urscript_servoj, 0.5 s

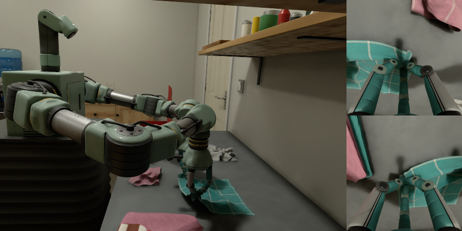R joints 78 39 -77 93 -139 118 140, 533 -222 59, 0 0 -100, 61 80 0, 1, tips 0 -5 147, 8 7 147, -8 6 146. L joints 78 1 -78 71 -146 119 161, 533 -57 49, 0 0 -100, -68 73 0, 3, tips 0 7 147, 10 -5 147, -8 -6 148. Torso joints 307. Base. Camera 386 -899 443, 10 98 -20, 100 -9 4
servoj([1.3608, 0.6791, -1.3417, 1.6294, -2.4266, 2.0600, 2.4491]) # right
rq_move(253) # right
set_thumb([0.000, -0.005, 0.147]) # right
set_index([0.008, 0.007, 0.147]) # right
set_middle([-0.008, 0.006, 0.146]) # right
servoj([1.3636, 0.0129, -1.3641, 1.2471, -2.5476, 2.0848, 2.8061]) # left
rq_move(250) # left
set_thumb([0.000, 0.007, 0.147]) # left
set_index([0.010, -0.005, 0.147]) # left
set_middle([-0.008, -0.006, 0.148]) # left
set_torso([0.307])
set_base([0.000, 0.000, 0.0000])

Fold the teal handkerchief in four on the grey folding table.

servoj([1.4324, 0.6686, -1.3368, 1.6927, -2.4069, 2.1445, 2.4903]) # right
rq_move(236) # right
set_thumb([0.000, 0.012, 0.136]) # right
set_index([-0.013, -0.008, 0.131]) # right
set_middle([0.011, -0.006, 0.133]) # right
servoj([1.4425, 0.0751, -1.3525, 1.3689, -2.5042, 2.1707, 2.8094]) # left
rq_move(235) # left
set_thumb([0.000, -0.012, 0.136]) # left
set_index([-0.012, 0.007, 0.132]) # left
set_middle([0.014, 0.009, 0.132]) # left
